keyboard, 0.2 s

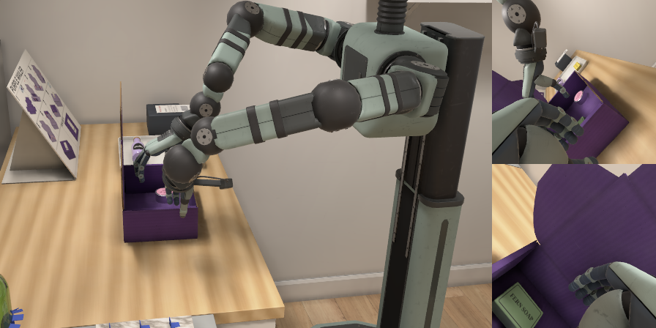R -185 613 1354, -9 100 -2, -98 -9 -18, 56, tips 13 5 104, 18 73 105, 3 74 105, -10 74 102. L -112 602 1191, -4 98 21, 20 21 -96, 26, tips 12 -20 104, 17 -59 105, 4 -58 105, -10 -59 102. Base. Camera 1530, 1 39 92, 100 -3 0

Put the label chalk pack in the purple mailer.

R> a6 r4 w44 l1 x1
